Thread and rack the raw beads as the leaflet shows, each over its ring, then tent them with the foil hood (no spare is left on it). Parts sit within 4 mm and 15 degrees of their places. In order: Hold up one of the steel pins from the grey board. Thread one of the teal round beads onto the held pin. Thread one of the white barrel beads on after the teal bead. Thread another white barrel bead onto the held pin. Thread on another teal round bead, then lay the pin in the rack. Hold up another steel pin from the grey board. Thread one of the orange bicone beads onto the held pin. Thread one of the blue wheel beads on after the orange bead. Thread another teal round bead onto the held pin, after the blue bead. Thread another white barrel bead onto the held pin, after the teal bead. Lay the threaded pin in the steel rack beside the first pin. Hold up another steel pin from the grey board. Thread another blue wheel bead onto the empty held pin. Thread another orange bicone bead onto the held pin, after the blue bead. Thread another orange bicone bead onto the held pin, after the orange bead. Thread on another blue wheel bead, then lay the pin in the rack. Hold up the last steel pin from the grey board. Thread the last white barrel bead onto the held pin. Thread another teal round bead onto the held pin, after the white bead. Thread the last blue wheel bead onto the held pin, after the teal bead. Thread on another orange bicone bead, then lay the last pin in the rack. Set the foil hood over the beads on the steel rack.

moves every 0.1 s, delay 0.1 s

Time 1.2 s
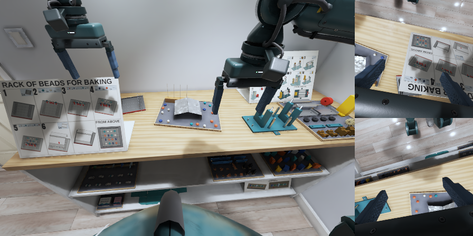C541 R538550318499600500400499495110e606508288 L437538344500600500400500496110e398495281

hold
R500498500 L500498500
R500492500e500492500 L500492500e500492500
R500484500e500484500 L500484500e500484500
R500478500e500478500 L500477500e500478500
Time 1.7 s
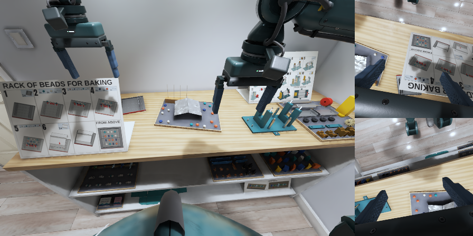C541 R538549318499600500400499495110e606507288 L437538344500600500400500496110e398494281

R500474500e499477500 L500474500e501477500
R500474500e499477500 L500474500e501477500
R500478500e500478500 L500478500e500478500
R500479500e500478500 L500479500e500478500
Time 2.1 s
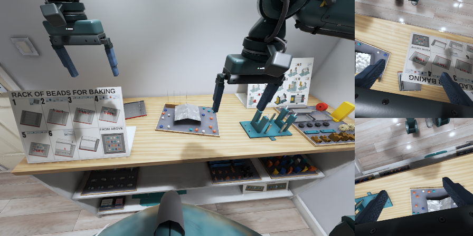C541 R537548318499600500400499495110e606507288 L437536344500600500400500496110e399494281

R500479500e500479500 L500479500e500479500
R500479500e500479500 L500479500e500479500
R500479500e500479500 L500479500e500479500
R500480500e500479500 L500480500e500479500
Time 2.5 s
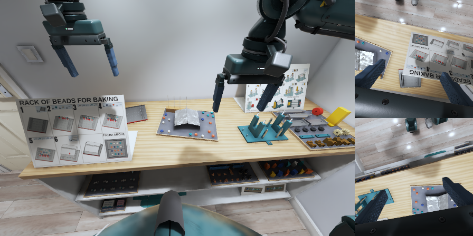C541 R538548318499600500400499495110e606507288 L437536344500600500400500496110e399494281

R500485500e501481500 L500484500e499481500
R500492500e501488500 L500492500e498487500
hold
hold
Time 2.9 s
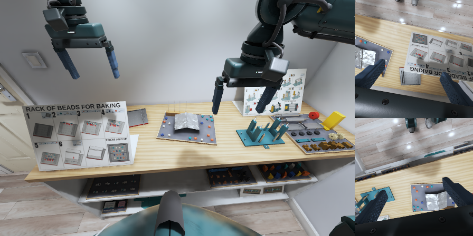C541 R538550318499600500400499495110e606508288 L437538344500600500400500496110e398495281

hold
hold
hold
B501502500
B505507501
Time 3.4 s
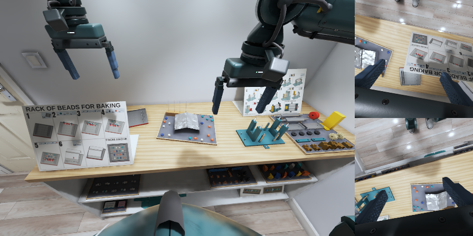C541 R538550318499600500400499495110e606508288 L437538344500600500400500496110e398495281

B509514503
B514520504
B517525505
B521529505
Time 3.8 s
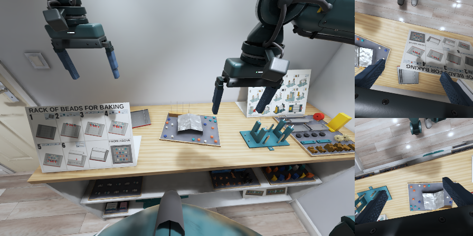C541 R537550318499600500400499495110e604508289 L437538344500600500400500496110e396495281

B523533506
B524535506
B524536507
B524535507
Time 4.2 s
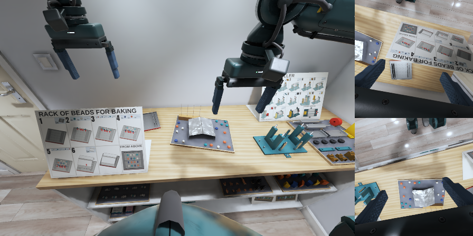C541 R538550318499600500400499495110e604508289 L437538344500600500400500496110e396495281

B523534506
B521531505
B518527505
B514521504
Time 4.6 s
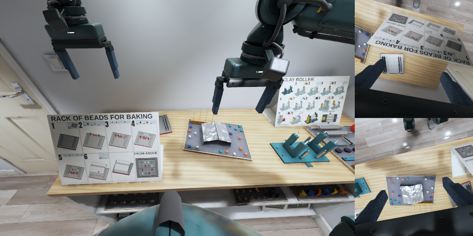C541 R538550318499600500400499495110e605508289 L437538344500600500400500496110e397495281

B510515503
B506509502
hold
hold
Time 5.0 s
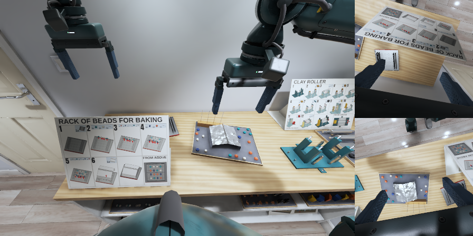C541 R538550318499600500400499495110e606508288 L437538344500600500400500496110e398495280

hold
hold
hold
R500500500500512500460
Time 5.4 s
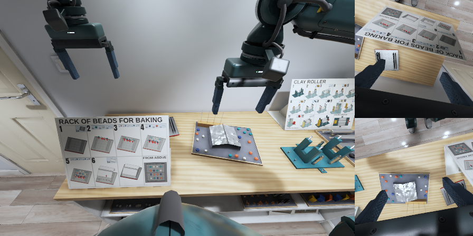C541 R537550318499600500400499495110e606508288 L437538344500600500400500496110e398495281

R500500500500525500460
R500500500500537500460
R500500500500545500460e499491495
R500500500500549500460
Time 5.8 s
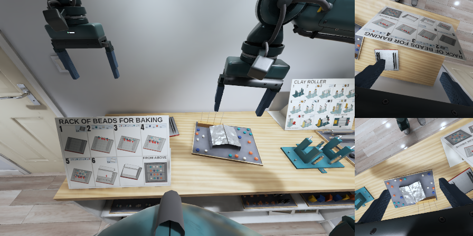C541 R537550318499600500406499535088e606505287 L437538344500600500400500496110e398495281

R500500500500549500460
R500500500500549500460e499490495
R500499500500549500460
R500499500500550500460
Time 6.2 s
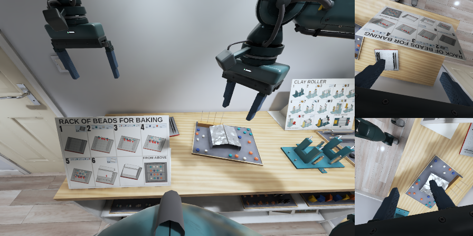C541 R537550318499600500453500588052e605502285 L437538344500600500400500496110e398494281

R500500500500550500500e498490493
R500500500500549500500
R500500500500548500500
R500500500500541500500e498491495
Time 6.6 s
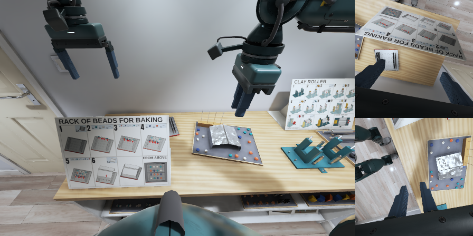C541 R537549318499600500523500597017e604498282 L437538344500600500400500496110e398494281

R501501501500532500500
R502505506501521500500
R505511513502513501500
R509520524503511501500
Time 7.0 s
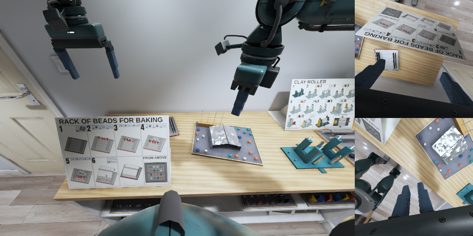C541 R538551320499600501561500579016e604497282 L437538344500600500400500496110e398495281

R513528533504514502500
R514532538505517502500e502511508
R514532539506518502500e500510508
R514532539506518502500e498511510
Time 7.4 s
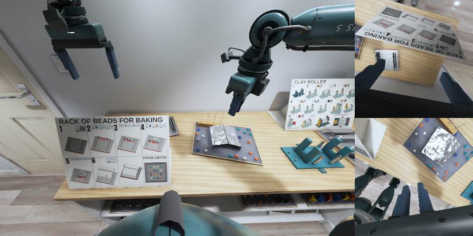C541 R543563334497600507577498564016e604502285 L437538344500600500400500496110e398495281

R515532539506517502500
R515532540506517502500
R515532540506518502500e498522515
R515531540505518502500e496524516
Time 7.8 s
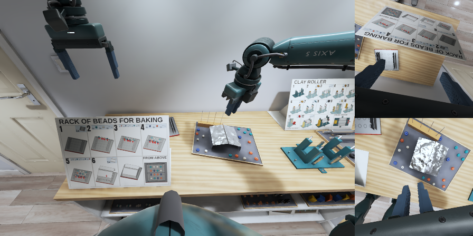C541 R549576351497599515591496542016e603509291 L437538344500600500400500496110e398494281

R515530541505518502500e492520516
R515530542506517502500e489517516
R515530541506517502500
R515531540506517502500
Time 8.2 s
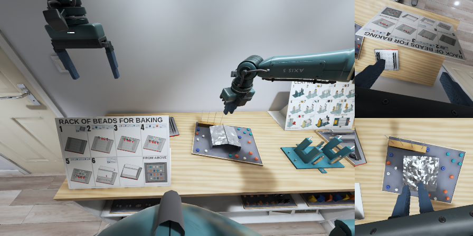C541 R556589368499597522599498517016e599517298 L437538344500600500400500496110e398495281

R513529538506516502500
R509524528504512501500
R505518516503507501500
R502510507
